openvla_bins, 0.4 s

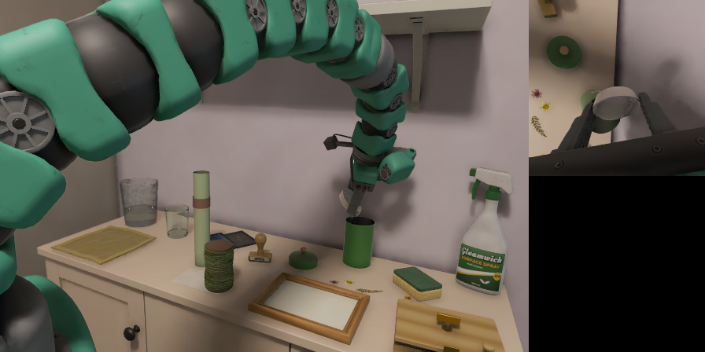R 211 55 871, -11 78 62, 16 -60 78, 62. Camera 404, 3 -97 -22

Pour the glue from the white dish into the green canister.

131 128 126 148 130 155 134
